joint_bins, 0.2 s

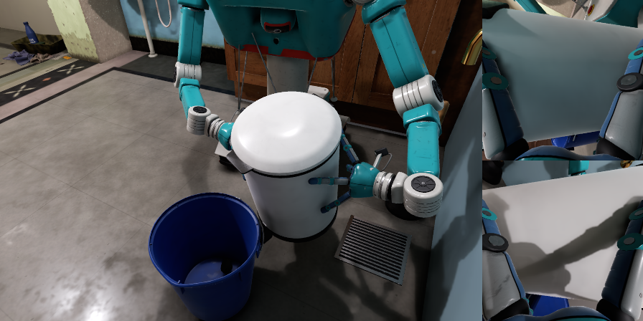R joints 48 10 -35 81 93 -43 -13, 469 129 370, 3 99 -16, 91 4 41, 126, tips 0 -105 99, 105 0 99, 0 105 99, -99 0 106. L joints 40 40 3 62 114 -104 -38, 485 312 371, -14 -97 -18, -89 20 -41, 126, tips 0 105 99, 105 0 98, 0 -106 98, -98 0 107. Torso joints 8. Camera 1060 454 871, -65 -43 -62, -51 86 -7

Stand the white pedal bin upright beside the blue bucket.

124 128 117 132 107 141 131 255 128 128 128 128 128 128 128 128 127 125 128 124 126 135 124 131 114 128 108 255 128 128 128 128 128 128 128 128 128 123 128 123 128
